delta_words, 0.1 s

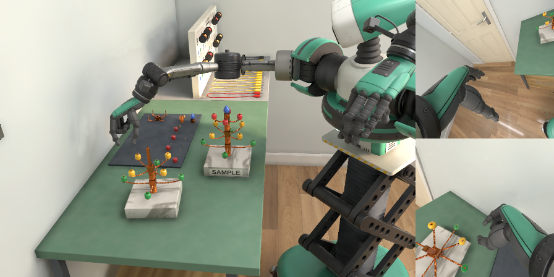R -282 541 1021, -1 96 -27, -100 -1 -2, 17, tips 15 25 124, 15 69 126, 6 44 74, -10 40 66, -22 39 59. L 291 350 673, 0 100 0, 86 0 51, 96, tips 15 12 123, 21 -106 124, 4 -106 125, -13 -107 122, -28 -104 102. Base. Camera 1537, -3 47 88, 100 6 0

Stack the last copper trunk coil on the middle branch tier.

R right 13 down 9 away 51 tipnear 1 cw 4 open 1t500500500i500500500m500500500r500500500l500500500 L right 0 tipaway 0 B500500500
